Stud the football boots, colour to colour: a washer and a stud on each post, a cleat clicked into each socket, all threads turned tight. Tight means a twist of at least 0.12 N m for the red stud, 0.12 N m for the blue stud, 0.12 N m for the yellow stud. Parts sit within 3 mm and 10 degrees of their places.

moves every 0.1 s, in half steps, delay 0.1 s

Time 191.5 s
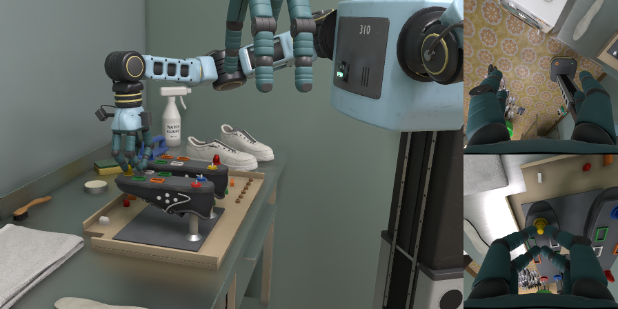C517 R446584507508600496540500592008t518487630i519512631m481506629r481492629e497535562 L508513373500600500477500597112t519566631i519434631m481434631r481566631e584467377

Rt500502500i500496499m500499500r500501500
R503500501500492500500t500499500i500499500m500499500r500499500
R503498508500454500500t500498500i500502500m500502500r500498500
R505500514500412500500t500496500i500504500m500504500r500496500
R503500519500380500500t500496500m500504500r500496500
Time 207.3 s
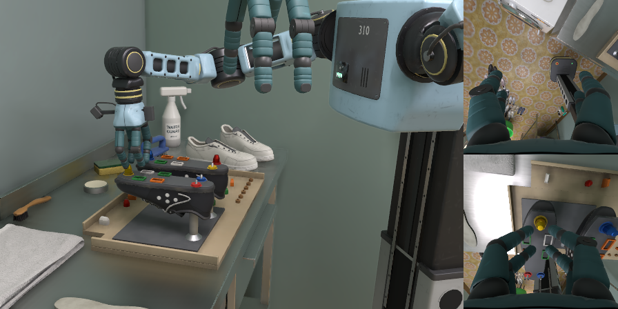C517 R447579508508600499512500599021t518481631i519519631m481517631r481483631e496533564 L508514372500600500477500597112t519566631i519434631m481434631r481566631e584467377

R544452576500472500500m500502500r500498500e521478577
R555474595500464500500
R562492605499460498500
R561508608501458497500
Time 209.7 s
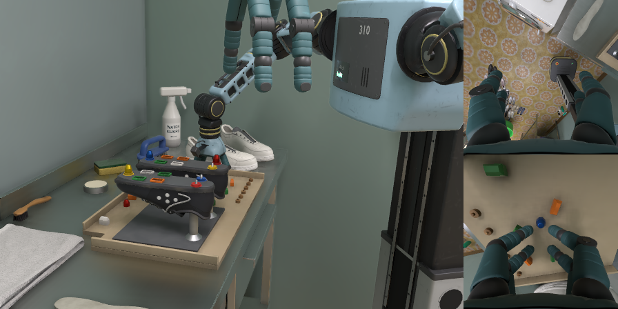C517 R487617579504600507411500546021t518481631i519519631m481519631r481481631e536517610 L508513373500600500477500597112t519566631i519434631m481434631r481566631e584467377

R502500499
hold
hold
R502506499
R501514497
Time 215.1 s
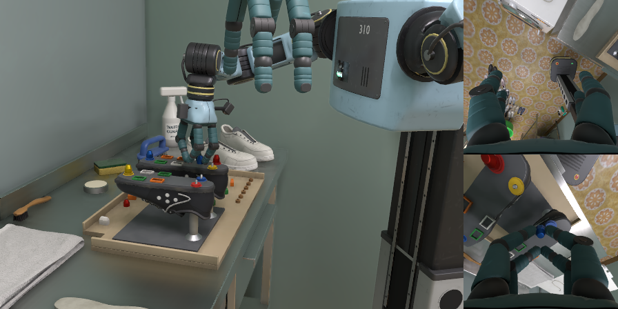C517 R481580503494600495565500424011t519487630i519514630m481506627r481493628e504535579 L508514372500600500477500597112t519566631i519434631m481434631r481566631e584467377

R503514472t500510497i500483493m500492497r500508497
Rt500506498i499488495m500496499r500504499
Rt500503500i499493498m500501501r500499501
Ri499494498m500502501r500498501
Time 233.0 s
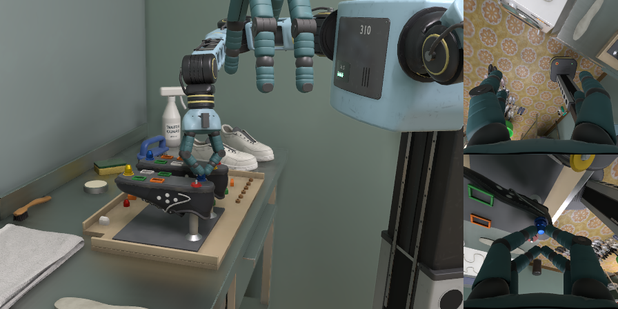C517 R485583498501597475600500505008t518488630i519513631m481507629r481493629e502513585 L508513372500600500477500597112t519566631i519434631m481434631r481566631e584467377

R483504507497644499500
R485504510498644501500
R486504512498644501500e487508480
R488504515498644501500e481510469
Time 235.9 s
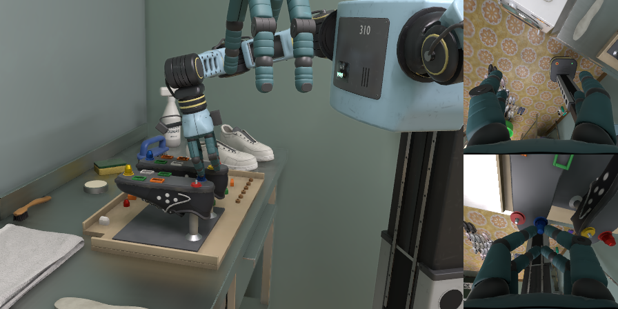C517 R489583502525597500499500600008t518488631i519512631m481507629r481493629e499529575 L508513372500600500477500597112t519566631i519434631m481434631r481566631e584467377

hold
R503500501t500502499i500496499m500499500r500501500
R501498502499492498500t501500500i500499500m500499500r500499500
R502498506500456500500t500498500i500502500m500502500r500498500
R501500512500416500500t500496500i500504500m500504500r500496500
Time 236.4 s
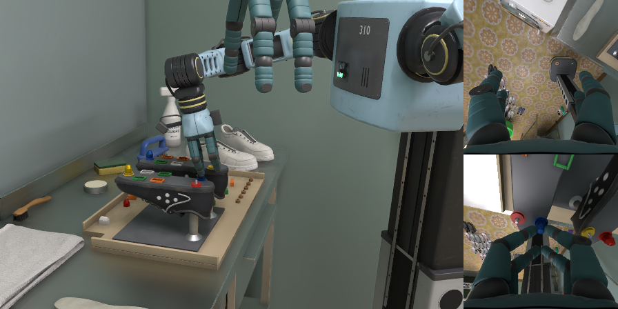C517 R489583503525597502492500600010t518487631i519514631m481507629r481492629e499529574 L508513372500600500477500597112t519566631i519434631m481434631r481566631e584467377

R497500514500386500500t500496500m500505500r500496500
R496500515502372499500i500503500e483486468
R493498514502368499500m500504501r500496501e484482472
R492498513501368502500m500505502r500495502e486480476
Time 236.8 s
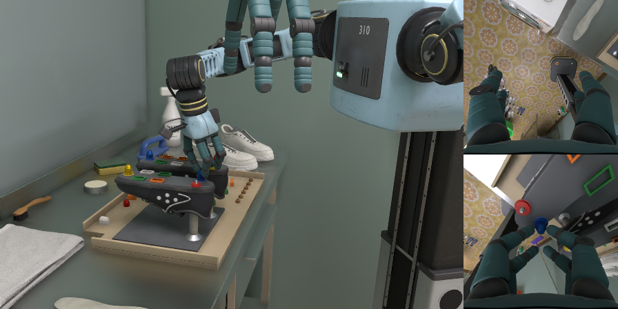C517 R488583505518597518430500572018t518483631i519517631m481512629r481488629e497527570 L508513372500600500477500597112t519566631i519434631m481434631r481566631e584467377

R490498510500368500500i500501500m500505502r500495502e490482485
R488498508500368500500t500499500e492482488
R485498506500368500500m500503501r500497501e494478499
R485500503501368502500
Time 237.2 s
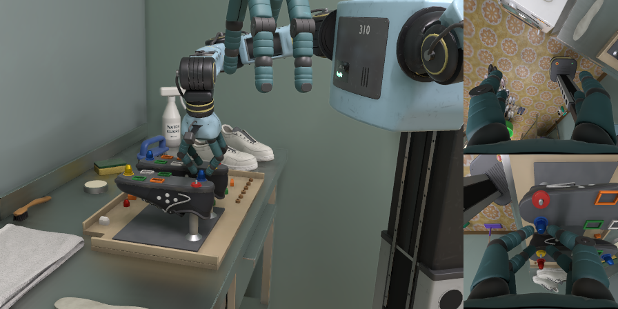C517 R485583506501597525400500503019t518482631i519518631m481517631r481483631e495524568 L508513372500600500477500597112t519566631i519434631m481434631r481566631e584467377

R486500500501368502500
R488500496500368500500
R490498492502366499500
R492498491502366499500e509478530
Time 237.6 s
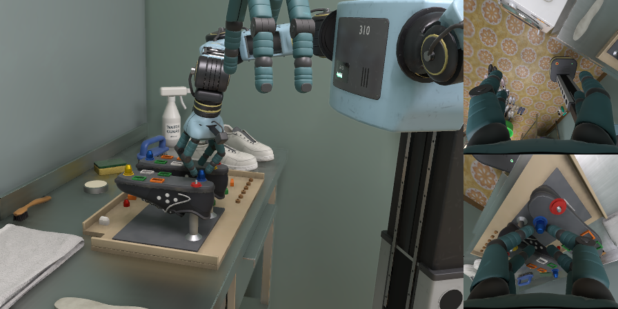C517 R482583505483597519426500433019t518482631i519518631m481518631r481482631e496521571 L508513372500600500477500597112t519566631i519434631m481434631r481566631e584467377

R493498490501368502500e512476535
R497500488500368500500e515478540
R500500486500368500500e518482541
R503498486500366500500e521484541
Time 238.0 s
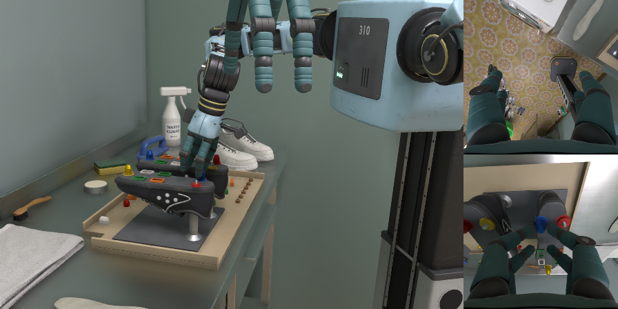C517 R481583503474597502493500400020t518482631i519518631m481518631r481482631e498517577 L508513372500600500477500597112t519566631i519434631m481434631r481566631e584467377

R505498487500368500500e522486543
R508500487500368500500e520488537
R509500489500368500500e517490529
R510498490498366501500e515490522
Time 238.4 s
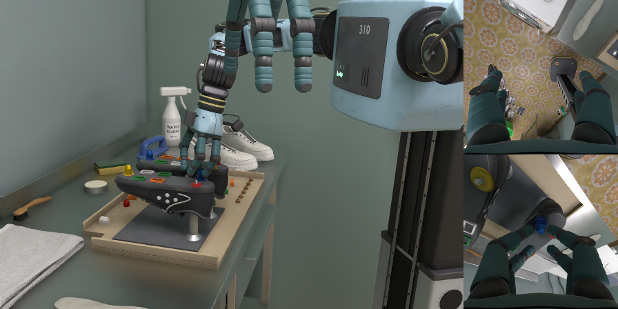C517 R482583500481597484564500423020t518482631i519518631m481518631r481482631e501515583 L508513372500600500477500597112t519566631i519434631m481434631r481566631e584467377

R514498493498366501500e510490515
R515498494498374501500
R511498498498410501500
R507498500498450501500
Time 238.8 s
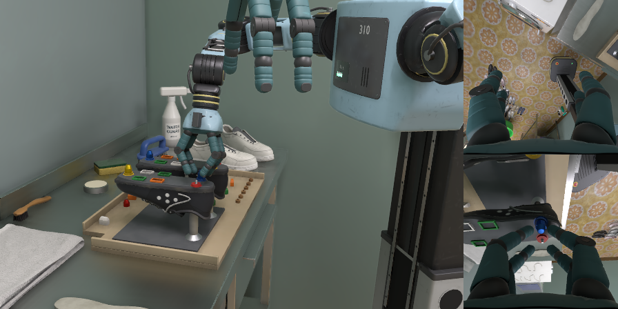C517 R484583498496597475599500483020t518482631i519518631m481518631r481482631e503514586 L508513372500600500477500597112t519566631i519434631m481434631r481566631e584467377

hold
hold
hold
hold
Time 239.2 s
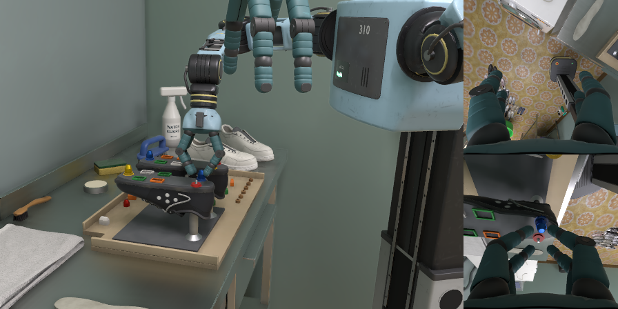C517 R484583498498596474600500492020t518482631i519518631m481518631r481482631e503514586 L508513372500600500477500597112t519566631i519434631m481434631r481566631e584467377

R502502503t500504500i500494500m500495500r500505500
hold
Rt500504501m500494500r500505500
Rt501500500i500498499m500498499r500502499
R501502502t500504498i500491496m500492497r500508497
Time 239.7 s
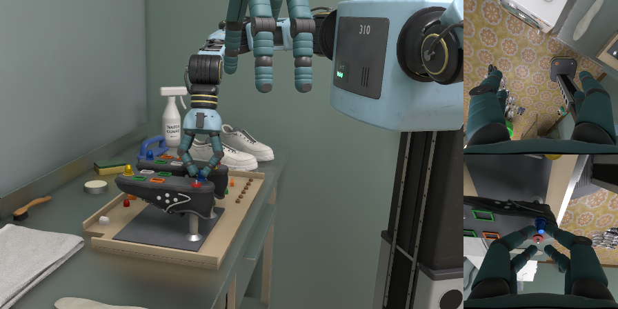C517 R484583498498596474600500492012t518486631i519514632m481513631r481487631e503514586 L508513372500600500477500597112t519566631i519434631m481434631r481566631e584467377

R501504502500508500500r500507497
R497504502500542500500t500505498i500490496m500493497r500507497
R492504506500584500500i500491497m500496499r500504499
R488504508500614500500
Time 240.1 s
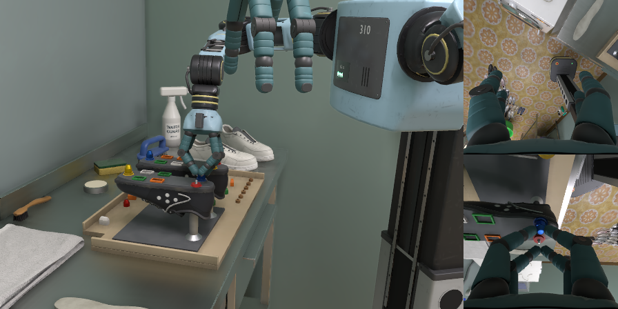C517 R484583499493597475596500472009t518487630i519512630m481507629r481493629e503514586 L508513372500600500477500597112t519566631i519434631m481434631r481566631e584467377

R488502511500628500500e489504483
R490502514500632500500
R491502516500634500500
R495502518499634503500
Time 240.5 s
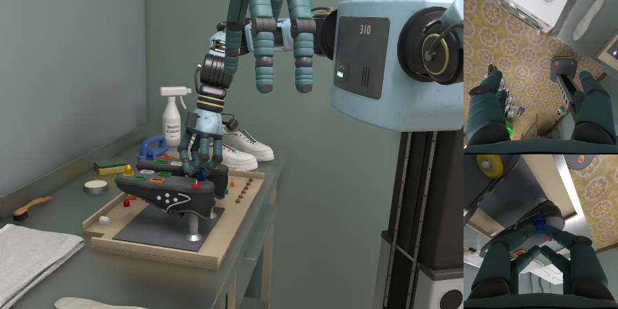C517 R481583500479597487552500415009t518487630i519512630m481507629r481493629e501515583 L508514372500600500477500597112t519566631i519434631m481434631r481566631e584467377

R496502519499636503500
R501502519499636503500e478516457
R503504519500636500500e480518456
R508504519501634502500e482518459
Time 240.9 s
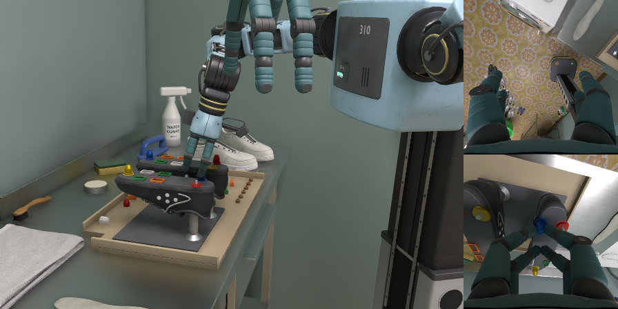C517 R481583503475597506478500403009t518487630i519512630m481507629r481493629e497518576 L508514372500600500477500597112t519566631i519434631m481434631r481566631e584467377

R511502519501634502500e486520461
R513502515501634502500e488520465
R515504514501634502500
R517504510500634500500
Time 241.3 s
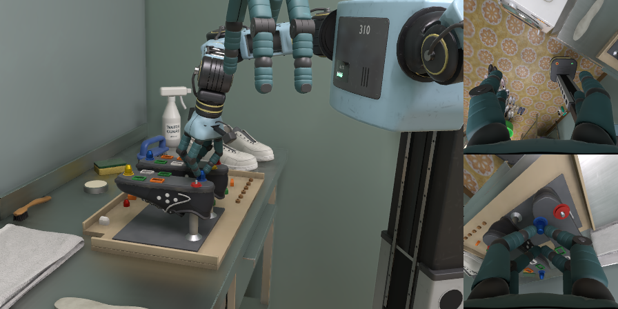C517 R482583506486597521416500445009t518487630i519512630m481507629r481493629e495521570 L508514372500600500477500597112t519566631i519434631m481434631r481566631e584467377

R518502509500634500500
R519504504500634500500
R518504502502634499500e503520493
R519504499502634499500e504516499
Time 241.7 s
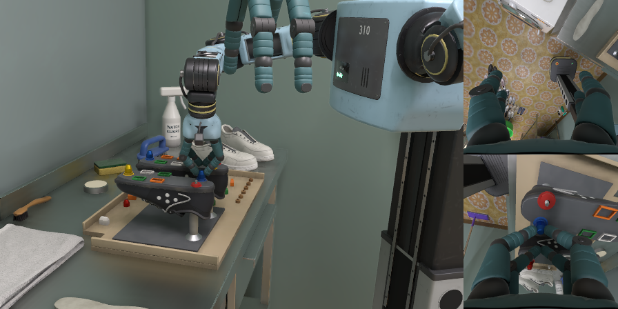C517 R485583506505597525402500519009t518487630i519512630m481507629r481493629e496525568 L508513372500600500477500597112t519566631i519434631m481434631r481566631e584467377

R518502495502634499500e507516507
R516502492502636499500e510516515
R513504491500636500500
R511504488500634500500
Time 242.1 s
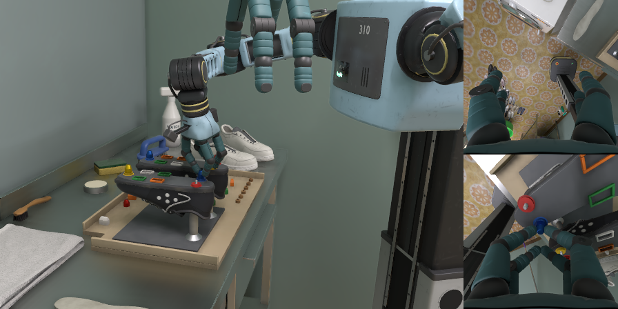C517 R488583505521597515443500582009t518487630i519512630m481507629r481493629e497528571 L508513372500600500477500597112t519566631i519434631m481434631r481566631e584467377

R508502487500626500500
R506502491501592497500
hold
hold
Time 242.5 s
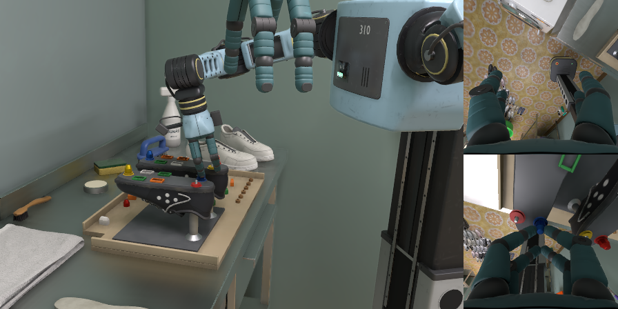C517 R489583503526597501496500600008t518487630i519512630m481507629r481493629e500530575 L508513372500600500477500597112t519566631i519434631m481434631r481566631e584467377

R503504501500506500500
hold
hold
hold
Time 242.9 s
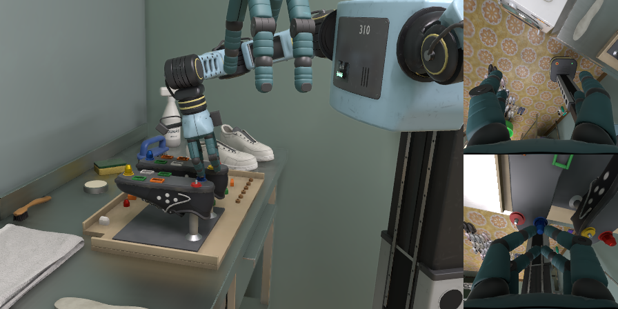C517 R489583503525597501499500600008t518487630i519512630m481507629r481493629e500530575 L508513372500600500477500597112t519566631i519434631m481434631r481566631e584467377

R503502501t500502500i500496499m500499500r500501500
R502500499t500501500i500501500m500499500r500499500
Rt500498500i500502500m500502500r500498500
R503500501500492500500t500496500i500504500m500504500r500496500
R502500506500454500500t500495500m500505500r500496500
R501500512500410500500t500497500
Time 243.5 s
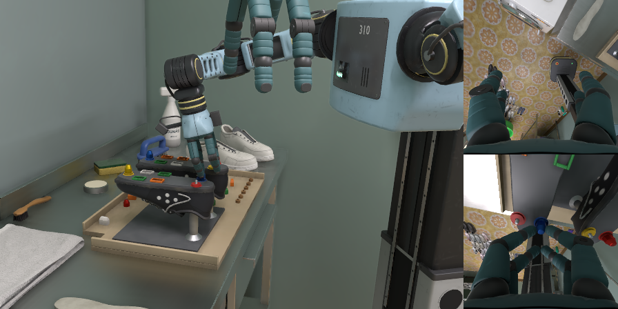C517 R489583502525597501496500600014t518484630i519515631m481509630r481490629e499530574 L508513372500600500477500597112t519566631i519434631m481434631r481566631e584467377

R497500514500378500500t500500499i500502500e481484469
R494500516500364500500t500501500
R490500514502360499500m500502500r500498500
R489498512502358499500t500499501i500501500m500505501r500495501
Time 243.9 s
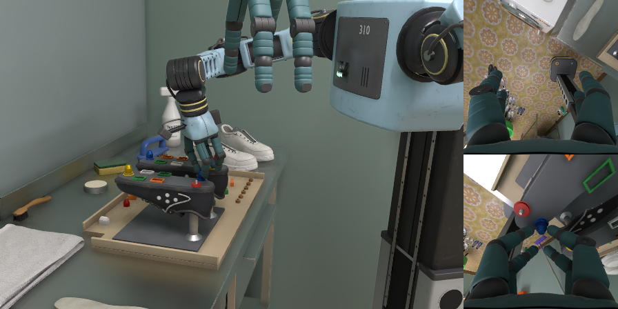C517 R488584505519597517434500575018t518483630i519517631m481512630r481488629e497527569 L508513372500600500477500597112t519566631i519434631m481434631r481566631e584467377

R487500509502358499500m500506501r500495501
R486502507500358500500t500498500r500495501e492476496
R486506505500358500500
R487506502500366500500
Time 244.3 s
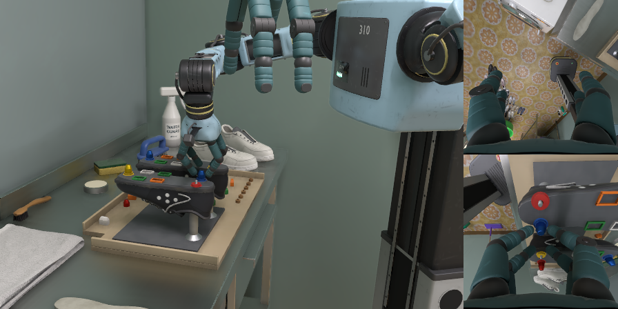C517 R485584506500597526400500503020t518482631i519518631m481517630r481483630e495524568 L508513372500600500477500597112t519566631i519434631m481434631r481566631e584467377

R491504501500404500500t500499501m500501501
R496502501500448500500t500500501
R500500500500480500500i500501500
R501500502
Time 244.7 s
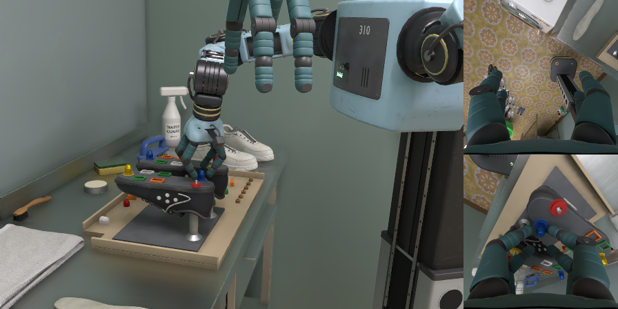C517 R483585506488597523412500453021t518481631i519518631m481519631r481482631e495523569 L508513372500600500477500597112t519566631i519434631m481434631r481566631e584467377

hold
hold
R502500503500500500500t500506500i500496501m500494500r500504501
hold
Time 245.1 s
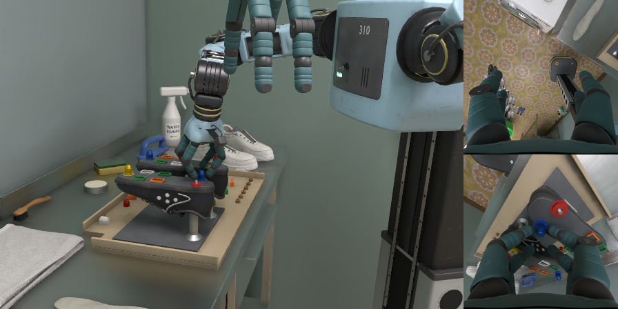C517 R483585506487597523412500452020t518483631i519518631m481518631r481482631e495523569 L508513372500600500477500597112t519566631i519434631m481434631r481566631e584467377

R504500502t500506499i500495500m500494499r500504500
Rt500501500i500494500m500496500r500505500
Rt500507497i500490496m500491496r500509496
Rt500517492i500474487m500477488r500523488
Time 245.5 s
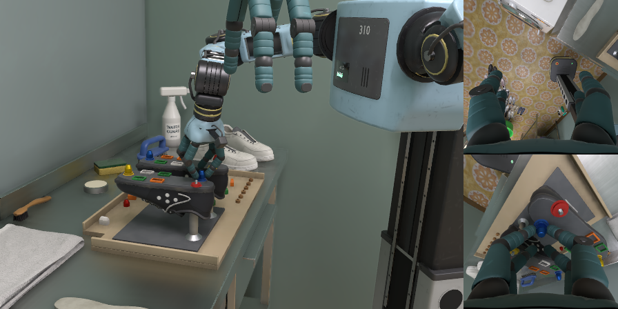C517 R483585506487597523412500452013t518486631i519515632m481510631r481489631e495523569 L508513372500600500477500597112t519566631i519434631m481434631r481566631e584467377

Rt500525486i500463476m500467478r500532478
Ri500465478m500474482r500526483
Rt500523488
R501498502500506500500
R505498504500528500500i500465477
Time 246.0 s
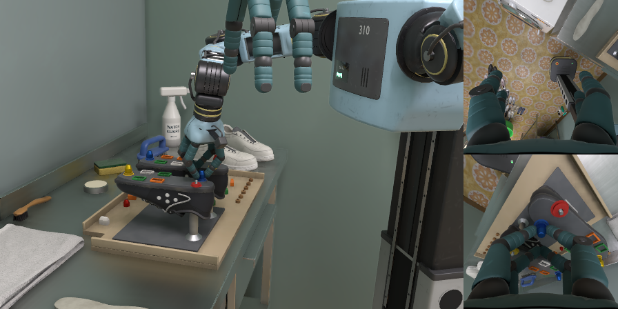C517 R483585506487597523412500452010t518488630i519514631m481504628r481494628e495523569 L508513372500600500477500597112t519566631i519434631m481434631r481566631e584467377

R508498504500554500500
R511498505500572500500
R512498504500580500500
R512498504500584500500e500508493
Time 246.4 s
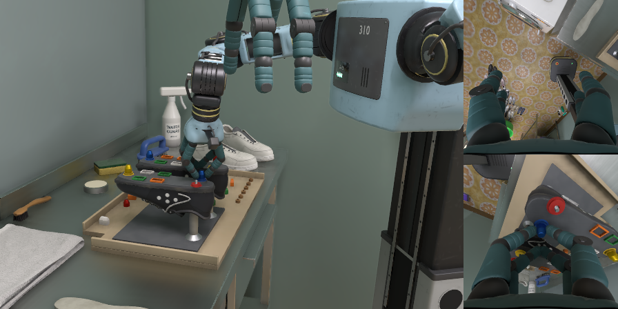C517 R484585506495596526402500480010t518488630i519514631m481504628r481494628e495525568 L508514372500600500477500597112t519566631i519434631m481434631r481566631e584467377

R513498501500584500500
R513498501500584500500
R513498498500584500500
R513498498498584501500
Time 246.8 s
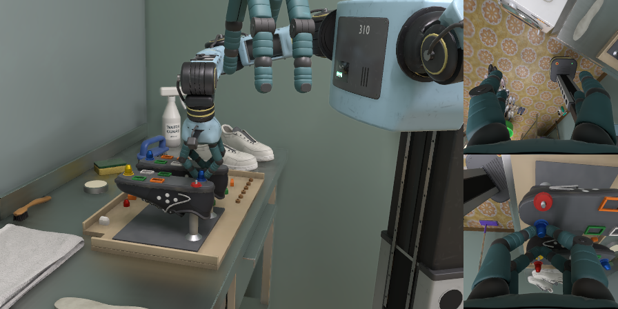C517 R486585506507596525404500528010t518488630i519514631m481504628r481494628e496527568 L508514372500600500477500597112t519566631i519434631m481434631r481566631e584467377

R512498499500580500500
R511498502500558500500
hold
hold
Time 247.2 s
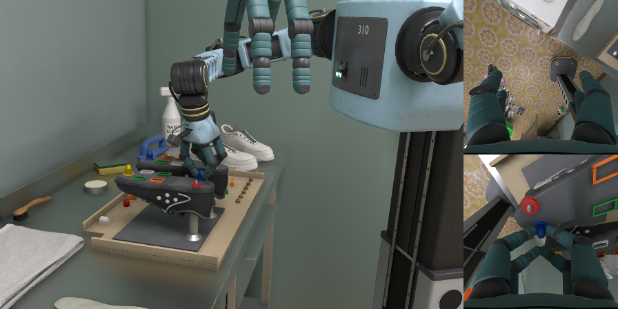C517 R487585505516597520423500564010t518488630i519514631m481504628r481494628e497529569 L508514372500600500477500597112t519566631i519434631m481434631r481566631e585467377

hold
hold
hold
Rt501512495i500481491m500487493r500514493
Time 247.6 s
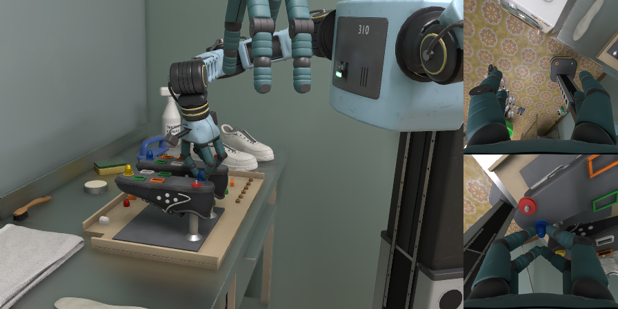C517 R487585505517596520425500566010t517488630i519514631m481504628r481494628e497529569 L508514372500600500477500597112t519566631i519434631m481434631r481566631e585467377

Rt501500500i500501500m500501500r500501500
Rt500498500i500502500m500502500r500498500
R502500503498494501500t500496500i500503500m500504500r500496500
R496500505500464500500t500496500i500503500r500496500
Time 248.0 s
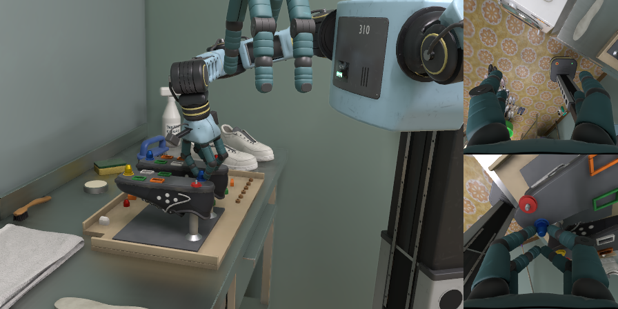C517 R488585505517597520424500565016t518485631i519518631m481507628r481492628e497529569 L508513372500600500477500597112t519566631i519434631m481434631r481566631e584467377

R493500507500428500500t500498500e493486493
R490500507500402500500t500499500i500501500m500505501r500496501e490480490
R489498505500392500500t500499500m500507502r500495502
R489498505500388500500t501498500m500508502r500494502
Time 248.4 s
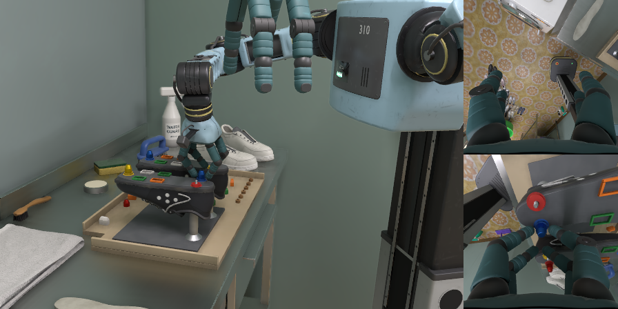C517 R486585506506597525403500524020t518483631i519519631m481512629r481487629e496526568 L508514372500600500477500597112t519566631i519434631m481434631r481566631e584467377

R489498502500388500500m500506502r500495502
R488500501500388500500m500504501r500496501
R490500500500394500500
R493498500500424500500
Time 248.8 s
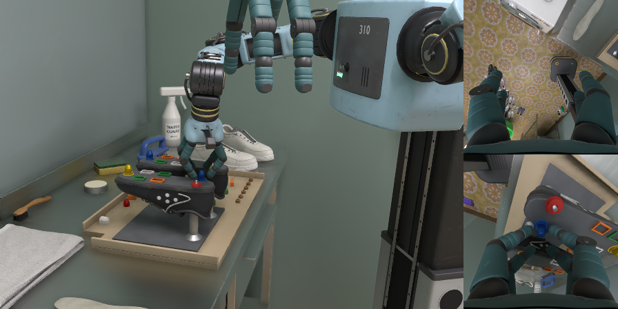C517 R483585506490597524408500460022t519481631i519519631m481518631r481482631e496524569 L508513372500600500477500597112t519566631i519434631m481434631r481566631e584467377

R497498499500458500500m500501500r500499500
hold
hold
hold
